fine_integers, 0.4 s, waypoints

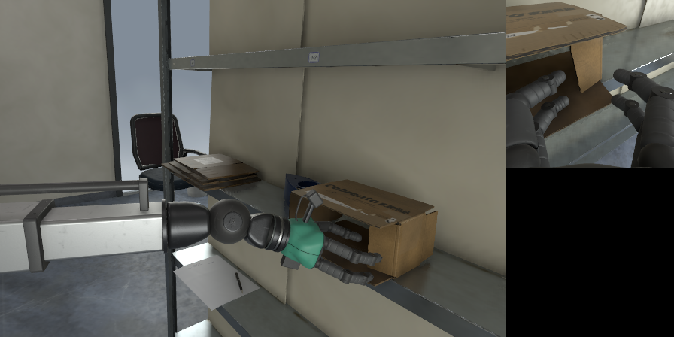R 402 -890 951, 27 -92 -29, -96 -28 0, 57, tips 18 -37 147, 18 37 146, -18 37 146, -18 -37 146. Camera -156 -768 1242, 96 13 -25, 15 -99 4
40242,-89012,95109,16583,-12414,12320,5715,1842,-3656,14680,1842,3659,14645,-1842,3659,14645,-1842,-3659,14644

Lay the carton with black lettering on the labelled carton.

40775,-93119,95163,16604,-12382,12349,3632,1842,-2872,14598,1842,2679,14565,-1842,2679,14565,-1842,-2679,14565
